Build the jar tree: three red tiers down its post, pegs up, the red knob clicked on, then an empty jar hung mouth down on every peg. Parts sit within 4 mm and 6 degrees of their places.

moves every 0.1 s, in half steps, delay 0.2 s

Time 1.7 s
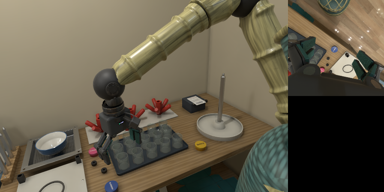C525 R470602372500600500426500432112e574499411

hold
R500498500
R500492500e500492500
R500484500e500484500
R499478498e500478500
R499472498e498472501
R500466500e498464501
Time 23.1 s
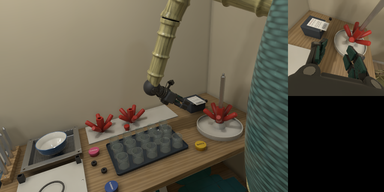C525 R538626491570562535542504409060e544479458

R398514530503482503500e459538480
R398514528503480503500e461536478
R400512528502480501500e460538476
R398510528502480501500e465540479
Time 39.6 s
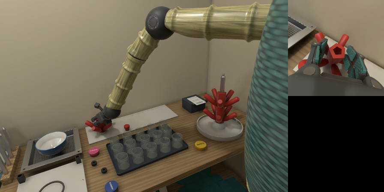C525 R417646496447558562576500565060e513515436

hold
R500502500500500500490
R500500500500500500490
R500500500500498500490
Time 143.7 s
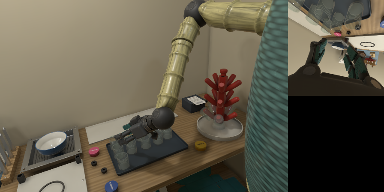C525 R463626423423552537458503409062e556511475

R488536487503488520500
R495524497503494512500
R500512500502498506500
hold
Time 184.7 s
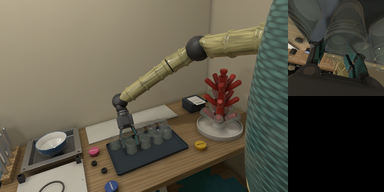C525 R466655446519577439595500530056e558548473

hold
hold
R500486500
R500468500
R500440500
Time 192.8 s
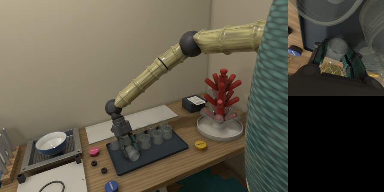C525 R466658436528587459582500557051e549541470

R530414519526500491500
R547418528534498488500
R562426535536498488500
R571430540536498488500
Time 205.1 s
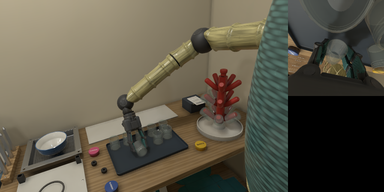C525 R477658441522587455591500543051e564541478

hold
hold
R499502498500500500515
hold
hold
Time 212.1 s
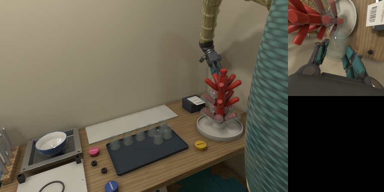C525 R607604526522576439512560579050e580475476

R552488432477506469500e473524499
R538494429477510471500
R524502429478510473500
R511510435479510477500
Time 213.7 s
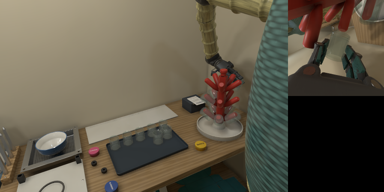C525 R620605499537541417546570555050e566489476

R467540480
R475534486500500500500
R485528490
R490520494
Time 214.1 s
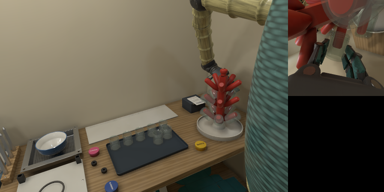C525 R612614495536541416546570555050e562494475

R493512498
R497504497
hold
hold
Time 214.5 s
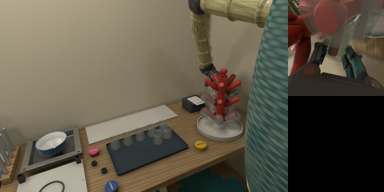C525 R611618494536541416546570555050e561498475

hold
R500500500500500500512
hold
R499498498
hold
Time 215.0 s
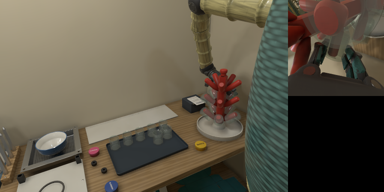C525 R611618494536541417546570555051e561498475

hold
hold
R494494510
R488488524
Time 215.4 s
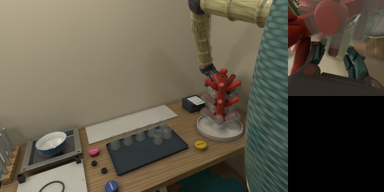C525 R611618494536541416546570555062e561498475

R479478543
R474472557498498501500
R480476547495490504500
R491486527488482508500
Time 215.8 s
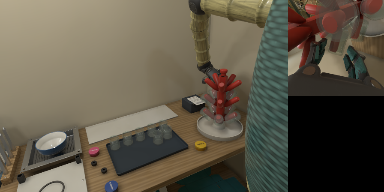C525 R607614501537541417546570555062e561498475

R495488520484474509500
R495488518482472509500
R491486521480470510500
R492486523480470510500e491512498
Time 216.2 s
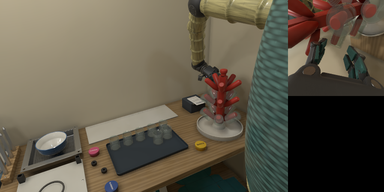C525 R605611507545537419536576554062e560500476

R488486524480470510500e491508496
R488486524479470508500
R487486527479472508500
R482486526479472508500
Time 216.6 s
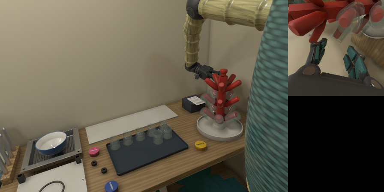C525 R603608513562528427515587546062e558503475

R480484526479470506500
R480484526479470506500
R476486525477472506500
R474486526477472506500
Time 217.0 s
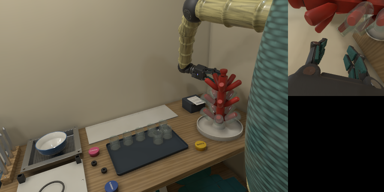C525 R599605520576520438501594533062e554505473

R472486525479472506500
R467486524476472505500
R464488520476472505500
R460488520476472505500
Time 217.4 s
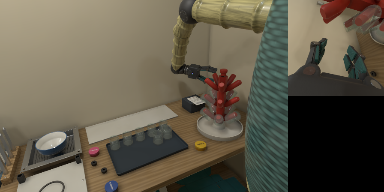C525 R593602526587515453491598515062e549506470

R457488518476472505500
R457488516476472505500
R452490513476472503500e481488483
R449490512474474503500e481490483
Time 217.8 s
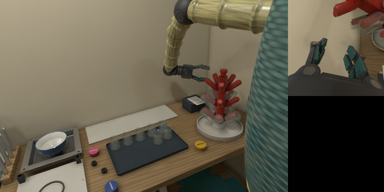C525 R584600530595511470487599494062e544506466

R448492508474474505500
R445492503474474505500
R439492498474476503500
R438494494474476503500
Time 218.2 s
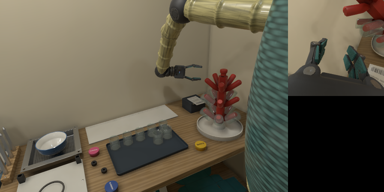C525 R573598533599510487487595472062e538504462

R437496491474476503500
R434498485474476503500
R432498480472476504500
R430500474472476506500e480472474
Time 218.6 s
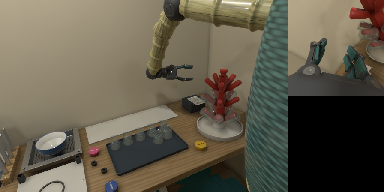C525 R559597531599511504492587451062e532500456

R431502467472476506500
R431504461472478504500
R429508453470478504500
R427510446471480506500
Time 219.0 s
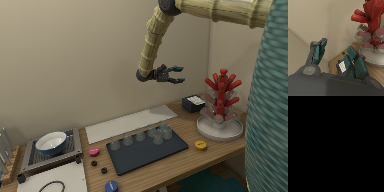C525 R543597525597517519500574433062e527495449

R429512439471480506500e486470471
R434514433471480506500e488470472
R436520427471480506500e488474472
R436522420471482506500e486478473
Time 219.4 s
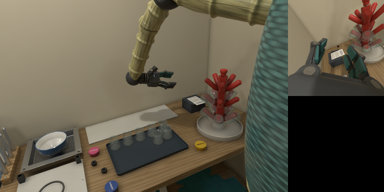C525 R527600513592526530510557418062e522489441

R441526417471482506500e489480476
R449528415471484506500
R455534413473486508500
R459538412473486508500
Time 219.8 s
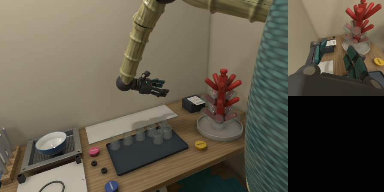C525 R514605495585538536521538410062e519484435

R465544412473486508500e496498493
R470550413473488508500e498506501
R475560418474488509500e497514503
R479566425474488509500
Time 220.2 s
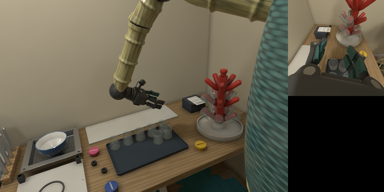C525 R505614475579549536530520407062e517482431

R485572440475490509500
R490574455479492508500
R495558476485494506500
R498536492491496505500
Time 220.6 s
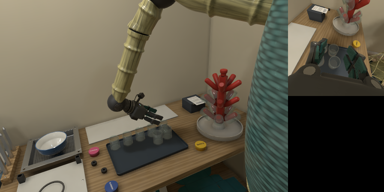C525 R501627461573560533537506407062e515487432

R499516498
R501506498498500501500
hold
R500498500
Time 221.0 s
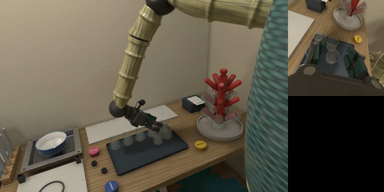C525 R500636458570564531540500408062e515493433

hold
hold
R500512500e502512508
R500528500
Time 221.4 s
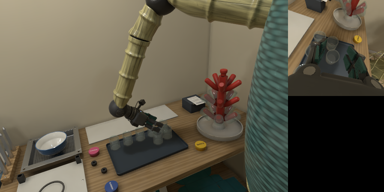C525 R500636458570564531540500408062e515493434

R500552500
R499566498
R499564498
R500554500e495552505
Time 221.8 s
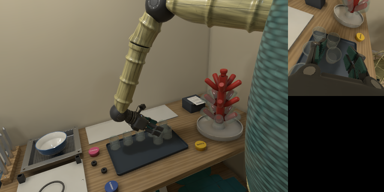C525 R500645458571564530540500408062e514499435

R502538499
R502522499
R500508500
R499502498
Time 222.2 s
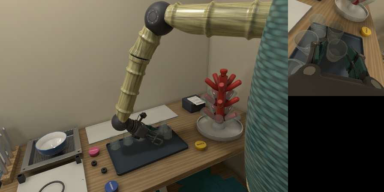C525 R500655458571564531540500408062e512510435

hold
hold
R500500500500500500479
hold
hold
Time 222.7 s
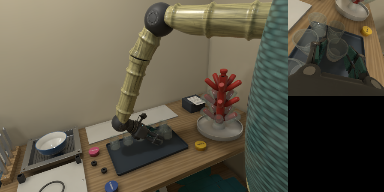C525 R500656458570564531540500408062e512511435

hold
hold
hold
R500486500
R500468500
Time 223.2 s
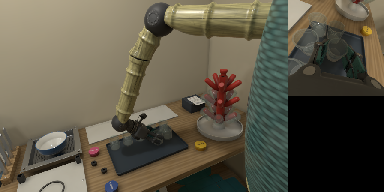C525 R500656458570564531540500408051e512511435

R499442498
R500422500499500502500
R501416510495500512500e534408519
R504422522489498522500e556400538
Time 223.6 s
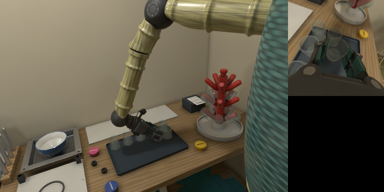C525 R500647458570564531540500409051e513504434

R506436536485496527500e573408552
R506450552484496531500
R506464560482496532500
R508472566482496532500
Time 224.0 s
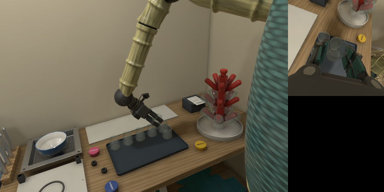C525 R501631464557578527543500410051e524483441

R511480568484498531500
R510486572484498533500
R510492572482496534500
R510494572482496534500e624514580
